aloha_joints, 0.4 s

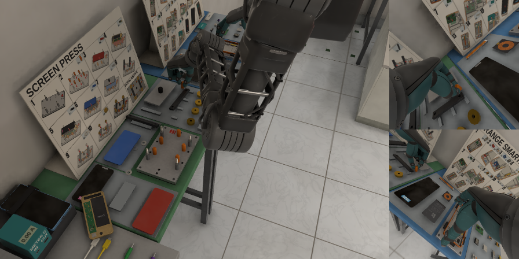R joints -67 -6 23 136 40 -39 -33, 158 -339 91, 0 0 -100, 100 0 0, 96, tips 15 -12 123, 21 106 124, 4 106 125, -13 107 122. L joints 11 8 -74 95 -18 -69 59, 306 -123 36, 0 -1 -100, -94 35 0, 0, tips 15 -35 125, 16 -57 126, 7 -43 70, -10 -40 62. Torso joints 566. Base. Camera 83 781 801, 13 -67 -73, -98 -21 2
[0.192, 0.143, -1.294, 1.664, -0.315, -1.207, 1.032, 0.00, 0.015, -0.035, 0.125, 0.016, -0.057, 0.126, 0.007, -0.043, 0.070, -0.010, -0.040, 0.062, -1.161, -0.105, 0.405, 2.382, 0.701, -0.683, -0.580, 1.00, 0.015, -0.012, 0.123, 0.021, 0.106, 0.124, 0.004, 0.106, 0.125, -0.013, 0.107, 0.122, 0.566, 0.000, 0.000, 0.000]

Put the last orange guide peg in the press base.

[0.190, 0.172, -1.283, 1.737, -0.300, -1.247, 1.008, 0.00, 0.016, -0.039, 0.123, 0.017, -0.052, 0.124, 0.007, -0.043, 0.068, -0.010, -0.041, 0.061, -1.161, -0.106, 0.404, 2.382, 0.699, -0.683, -0.581, 1.00, 0.015, -0.012, 0.123, 0.021, 0.106, 0.124, 0.004, 0.106, 0.125, -0.013, 0.107, 0.122, 0.566, 0.000, 0.000, 0.000]
